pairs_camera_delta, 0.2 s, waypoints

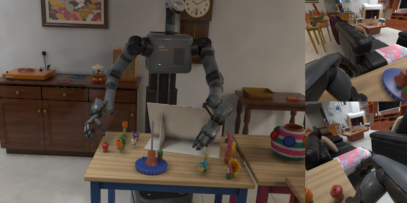R -309 188 1761, 46 82 -35, -75 15 -64, 59, tips 17 9 123, 27 84 124, 6 85 124, -13 40 67. L 214 203 1528, -59 75 30, 14 -28 95, 55, tips 17 -11 124, 27 -82 125, 6 -83 124, -13 -40 67. Base. Camera 754, 3 -96 -28

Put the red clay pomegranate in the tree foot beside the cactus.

R: position x=+7 y=+5 z=-2 grip=+1 thumb thumb_x=+0 thumb_y=+0 thumb_z=+0 index index_x=+0 index_y=+0 index_z=+0 middle middle_x=+0 middle_y=-1 middle_z=+0 ring ring_x=+0 ring_y=+0 ring_z=+0 | L: position x=+0 y=+0 z=+0 grip=-1 thumb thumb_x=+0 thumb_y=+0 thumb_z=+0 index index_x=+0 index_y=+0 index_z=+0 middle middle_x=+0 middle_y=+0 middle_z=+0 ring ring_x=+0 ring_y=+0 ring_z=+0 | base forward=+0 left=+0 turn_left=+0.0
